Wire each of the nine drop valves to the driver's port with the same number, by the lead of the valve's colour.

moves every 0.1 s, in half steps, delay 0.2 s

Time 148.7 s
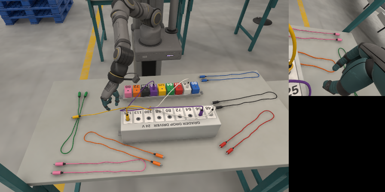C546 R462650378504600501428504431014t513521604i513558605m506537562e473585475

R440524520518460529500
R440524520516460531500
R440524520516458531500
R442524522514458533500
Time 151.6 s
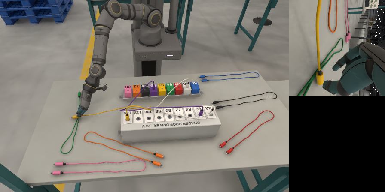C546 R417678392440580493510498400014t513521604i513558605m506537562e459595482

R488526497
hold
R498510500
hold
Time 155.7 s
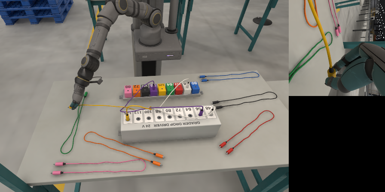C546 R416661392446584501494497400003t512528604i515548606m506538552e467583481

R545404513497548480500
R547406515495550482500
R551410516495550482500
R557416518493550481500
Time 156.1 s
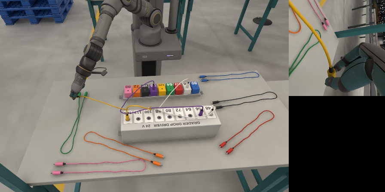C546 R423647394457590512469498405003t512528605i514548606m506538552e472575483

R565420521493550483500
R570428525491550483500i501488495
R576436525491550483500
R582446530489550485500
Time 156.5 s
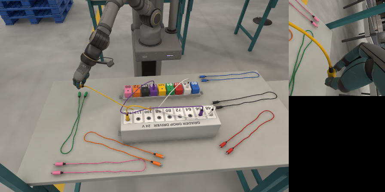C546 R432634397470594518445498417003t512527605i514548606m506538552e479569485

R586454530487550485500
R590464532487550487500
R592470532487550487500
R594478533487550489500
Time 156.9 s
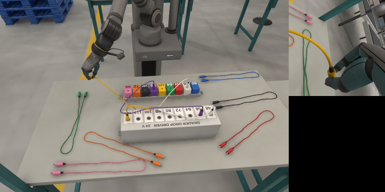C546 R444627401481597518427498432003t512528605i513548606m506538552e484565487

R596484535485550489500
R596490535485550491500
R598494535483550491500
R598498535482550493500
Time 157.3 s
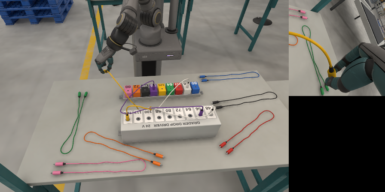C546 R461624407492599513410499457003t512528605i513548606m506538552e492560491

R598502535482550495500
R598508537482550495500
R596512537482550497500
R596518537482550497500
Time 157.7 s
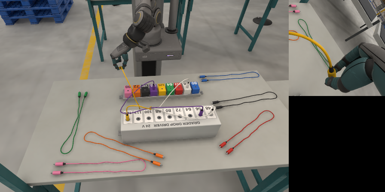C546 R476624412498600504402499482003t512528605i513548606m506538552e498557493

R596522535482550499500
R594530535482550501500
R592538532482550503500
R588548532482550503500
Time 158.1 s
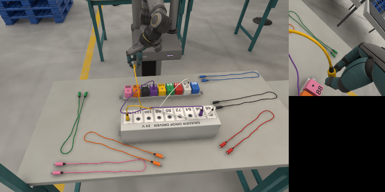C546 R491627417499600494400499509003t513528605i513548606m506538552e502557493

R584556530482550505500
R578564527482550505500
R570572525481550507500
R565578523481550507500
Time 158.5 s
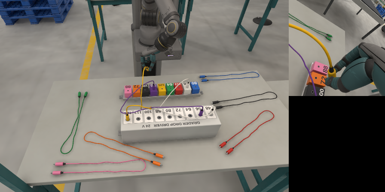C546 R505635422494599485406499535003t513528605i513548606m506538552e505559488

R561584522483550509500
R555588520483550511500
R549590517485548511500
R537586513489538509500
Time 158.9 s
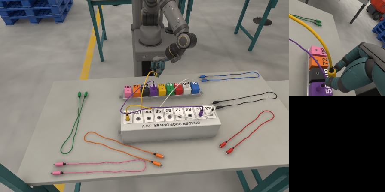C546 R514648425484597479419500558003t513528605i513548606m506538552e509565480

R524574508492526505500
R512550505
hold
hold
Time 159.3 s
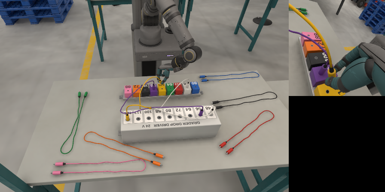C546 R519660426477595477430500571003t513528605i513548606m506538552e513572473

R500504500
hold
hold
R498504500
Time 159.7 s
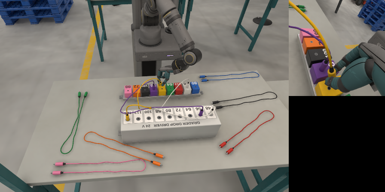C546 R519661427477594477430500572003t513528605i513548606m506538552e513573472

R496508498
R496512498
R496514498
R498518498
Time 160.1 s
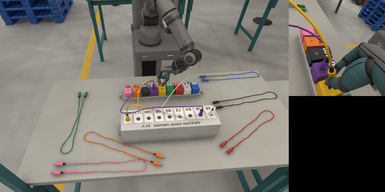C546 R519662426477595477430500572003t513528605i513548606m506538552e513573472

R498524500
R498522500
R498518500
hold
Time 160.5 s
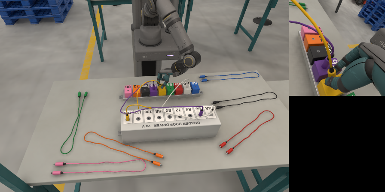C546 R519665426477594477430500572003t513528605i513548606m506538552e514574471

R500504500
hold
hold
hold
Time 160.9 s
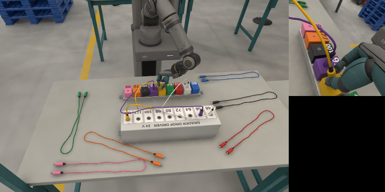C546 R519667426477594477430500572003t513528605i513548606m506538552e514576470

R500502502t501514495i502486495
R502502502502500498500t502516494i503484494
R506502506
R509500509504500496500
